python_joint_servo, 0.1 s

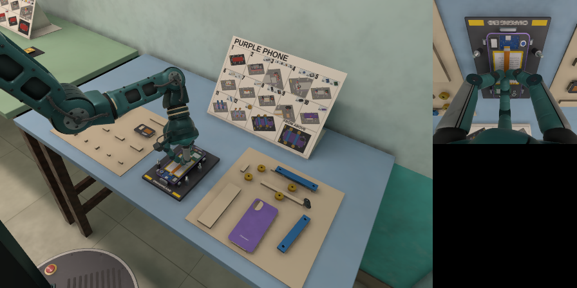R joints -24 21 71 -39 -101 -80, 473 101 54, 0 0 -100, -16 99 0, 3, tips 0 -9 152, 9 5 153, -9 5 153. Torso joints 805. Base. Camera 354 -531 719, 25 69 -68, 96 -29 6
arm.servo_j([-0.419, 0.368, 1.242, -0.684, -1.766, -1.395])
arm.gripper.move(0.003)
arm.move_thumb(0.000, -0.009, 0.152)
arm.move_index(0.009, 0.005, 0.153)
arm.move_middle(-0.009, 0.005, 0.153)
torso.move(0.805)
base.move(0.000, 0.000, 0.000)

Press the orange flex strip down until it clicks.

arm.servo_j([-0.419, 0.377, 1.181, -0.678, -1.725, -1.361])
arm.gripper.move(0.000)
arm.move_thumb(0.000, -0.007, 0.152)
arm.move_index(0.006, 0.004, 0.152)
arm.move_middle(-0.006, 0.003, 0.152)
